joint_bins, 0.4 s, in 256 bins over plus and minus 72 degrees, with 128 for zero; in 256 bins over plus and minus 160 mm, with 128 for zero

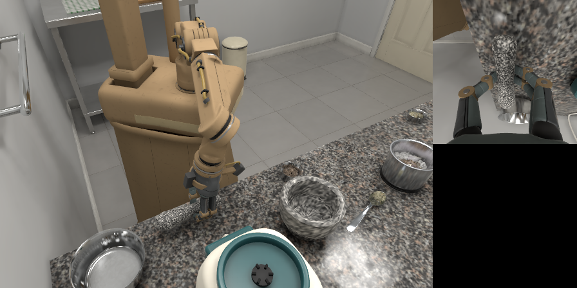R joints 63 66 47 -37 81 -36, 210 -402 43, -21 -9 -97, 71 -70 -8, 20, tips 0 -17 121, 10 18 122, -10 18 123. Torso joints 525. Camera 374 -760 574, -23 71 -66, 96 30 -2

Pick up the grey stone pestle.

128 119 147 124 109 89 13 128 128 128 128 128 128 128 128 128 128
